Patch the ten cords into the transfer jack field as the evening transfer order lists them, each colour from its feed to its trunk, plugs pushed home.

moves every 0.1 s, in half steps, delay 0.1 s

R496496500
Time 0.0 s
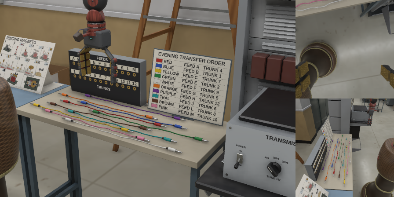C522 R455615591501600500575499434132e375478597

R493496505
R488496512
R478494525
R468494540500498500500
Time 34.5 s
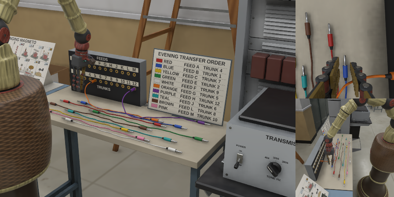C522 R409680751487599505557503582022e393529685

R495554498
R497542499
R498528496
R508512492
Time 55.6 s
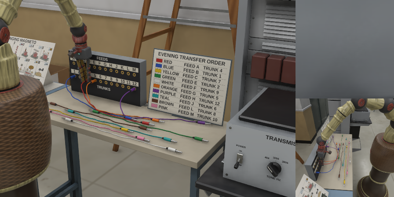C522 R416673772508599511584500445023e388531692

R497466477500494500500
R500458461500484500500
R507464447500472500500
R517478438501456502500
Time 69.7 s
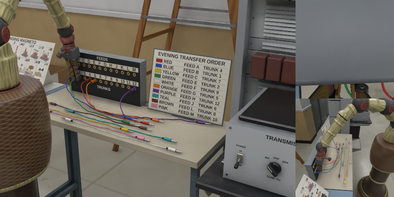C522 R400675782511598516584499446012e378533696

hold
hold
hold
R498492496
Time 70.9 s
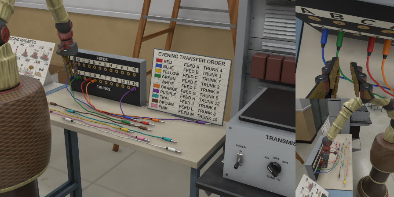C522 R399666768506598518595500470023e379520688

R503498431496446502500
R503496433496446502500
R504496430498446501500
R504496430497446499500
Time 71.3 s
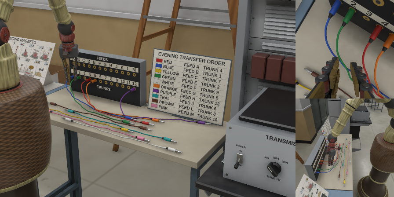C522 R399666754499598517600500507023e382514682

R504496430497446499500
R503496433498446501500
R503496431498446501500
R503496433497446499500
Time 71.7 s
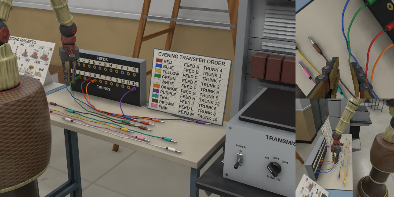C522 R400666741494599515590499543023e385510676

R503496433497446499500
R503500431497448499500
R503502431497452499500
R503506437499462498500
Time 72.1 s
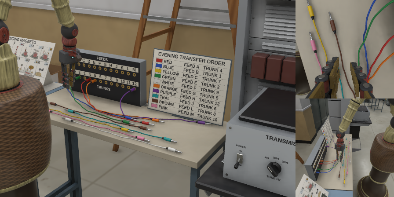C522 R400666727490599510568499573023e388508671

R503506453500476500500
R502504469500486500500
hold
hold
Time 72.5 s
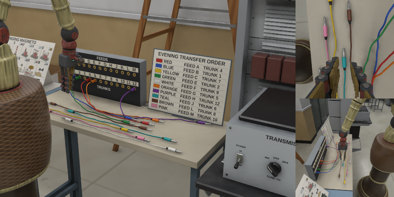C522 R401668719489599509555499583023e389507668

hold
hold
R504510494
R507526490498502501500
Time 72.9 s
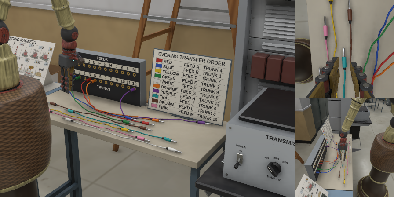C522 R401668719489599508555499583023e389507668

R513552485496502502500
R519568483496500502500
R520580480497500503500
R517578484
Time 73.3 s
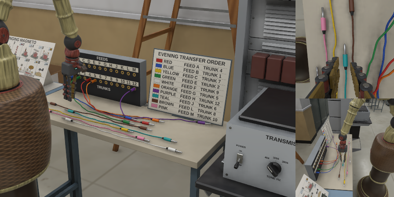C522 R404680717488599505556502583023e393515672

R508568488500502500500
R500552491
R497532497
R497518497500500500500
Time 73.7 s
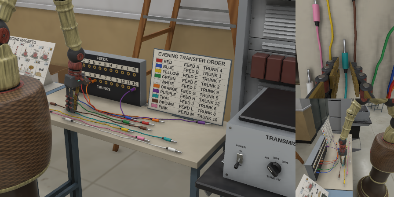C522 R405694715487599505557504582023e397527677

hold
hold
hold
hold
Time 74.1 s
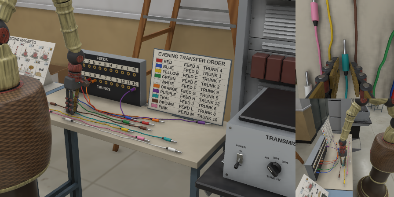C522 R405695715487599505556504582023e398529678

hold
R499498498500500500478
R501500497
hold
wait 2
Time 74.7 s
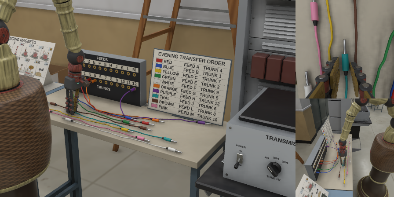C522 R405696715487599505556504582020e398529678

R499498498
hold
R499496498
R501488497
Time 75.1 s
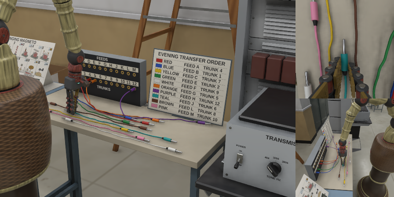C522 R405696715487599504556504582013e398530678

R503476497
R507450501502508499500
R509424505502516499500
R514400516500528500500
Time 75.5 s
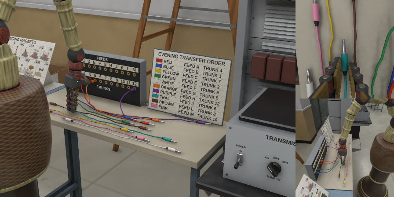C522 R405692716487599505558503581013e397526676

R514394522498536501500
R518406531500544500500
R517426534500550500500
R518456536500554500500
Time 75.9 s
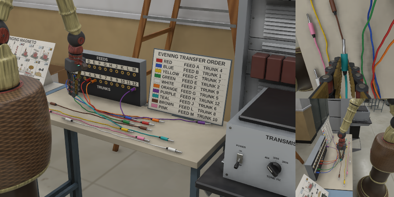C522 R408672720489599509576502565013e394511669

R520476539499556498500
R521492539499556498500
R521494539501556497500
R520496535502556499500
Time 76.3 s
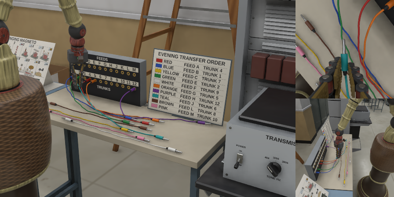C522 R412666728494599512595502532013e393508670

R518496536502558499500
R519496538501558497500
R520496539501556497500
R520496539501556497500
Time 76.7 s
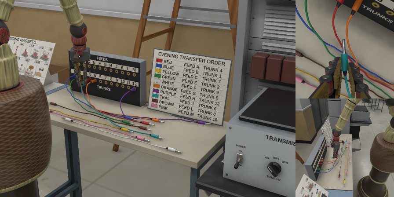C522 R416666736500599514600501492013e393510674

R521498539499556498500
R523502542499550498500
R524510544499540498500
R522522541502526499500
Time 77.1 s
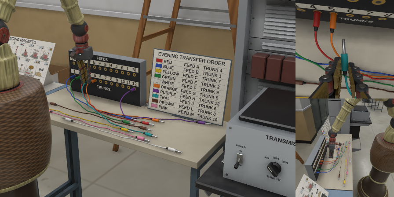C522 R421666745506599512590500456013e393514678

R520528535502512499500
R515526520
R509514511
R503504501
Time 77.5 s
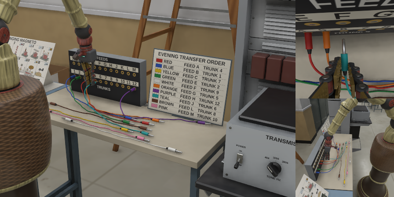C522 R425672753507599511584500446013e395522683

hold
hold
hold
R502498499
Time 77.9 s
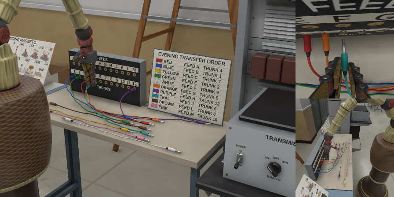C522 R425673753508599512584500446013e395523684

R504498500
R505498502
R506496504
R508496508
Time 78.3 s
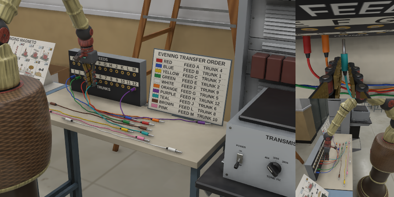C522 R426673754507599512584500446013e395523684

R510496513
R514496518
R516494521
R516494521502500499500
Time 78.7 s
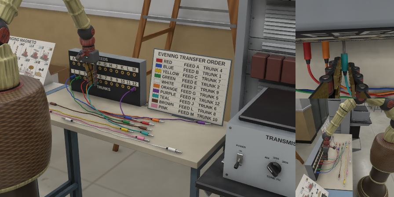C522 R428673757507599512584500446013e396525685

R517492523
R518492525
R519490529505502496500
R519490529
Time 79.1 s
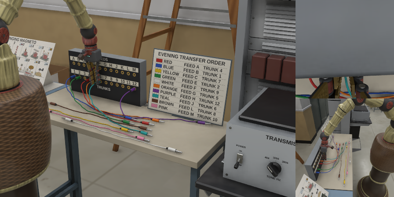C522 R430673760507599510584500446013e397528687

R515490520505500498500
R509490511
R508492508505500498500
R503494501
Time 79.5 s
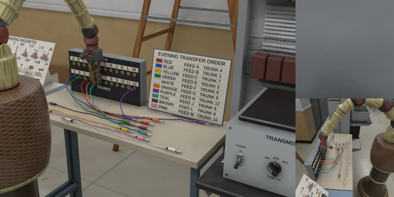C522 R431673762507599510584500446013e398530688

R500496496504502498500
hold
R500496496
hold
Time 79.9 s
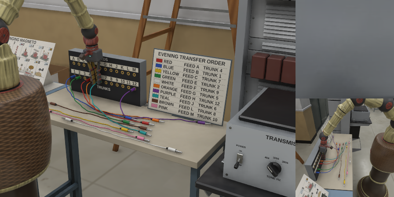C522 R431674762507599511584500446013e398529687

R500496496500500500500
hold
hold
Re502502514
hold
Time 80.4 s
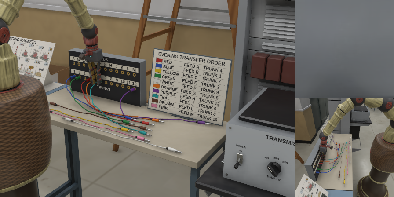C522 R431674762507599511584500446013e398528687

hold
hold
R500496496500500500510
hold
hold
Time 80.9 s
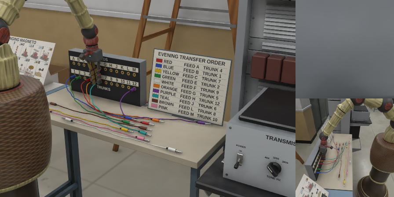C522 R431674762507599511584500446013e398528687

hold
hold
hold
R498490496
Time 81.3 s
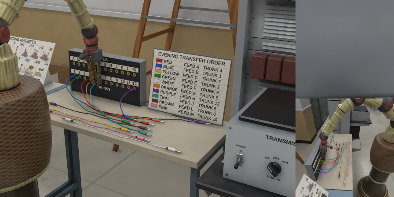C522 R431674762507599511584500446023e398528687

R496480491
R487468486500496500500
R473462479500490500500
R460462478500478500500
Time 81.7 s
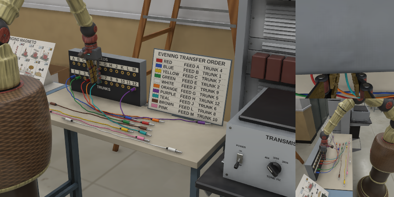C522 R430670760507599512585500447023e397525686

R446476476500464500500
R438490477500454500500
R437496480500450500500
R439496481500448500500
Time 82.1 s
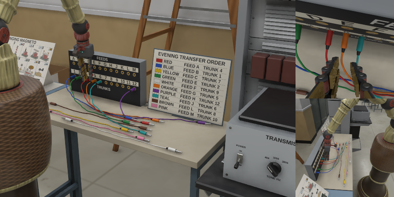C522 R418666756505599513596499471023e392518683

R439498481501446502500
R438498479499446503500
R439496481499446503500
R439496481500446500500
